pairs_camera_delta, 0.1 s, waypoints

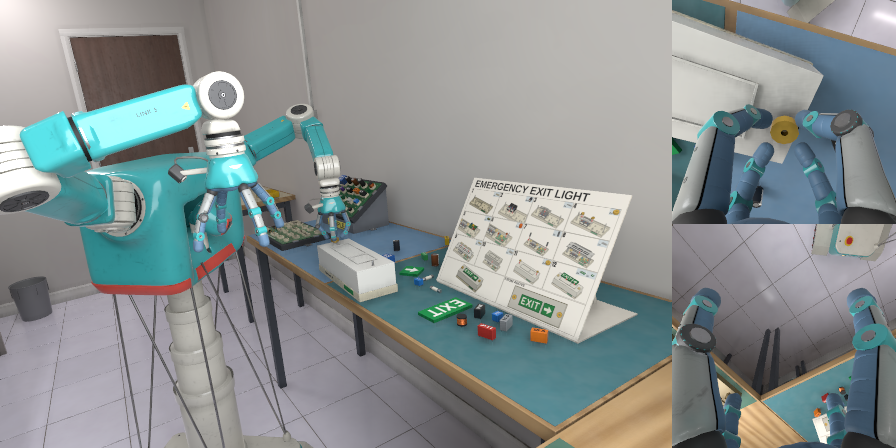R -154 14 725, 12 96 25, 77 -25 59, 126, tips 0 -73 123, 72 0 123, 0 72 123, -72 0 123. L -5 35 1396, 10 96 25, -99 9 8, 31, tips 0 22 123, 23 0 123, 0 -22 123, -23 0 123. Base. Camera 486, -11 -96 -25

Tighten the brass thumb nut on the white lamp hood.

R: position x=+0 y=+0 z=+0 rotation rx=-0.1 ry=-0.5 rz=-0.1 | L: position x=+0 y=+1 z=+0 rotation rx=+0.0 ry=+0.2 rz=+0.1 grip=-1 thumb thumb_x=+0 thumb_y=+0 thumb_z=+0 index index_x=+0 index_y=+0 index_z=+0 middle middle_x=+0 middle_y=+0 middle_z=+0 ring ring_x=+1 ring_y=+0 ring_z=+0 | base forward=+0 left=+0 turn_left=+0.0
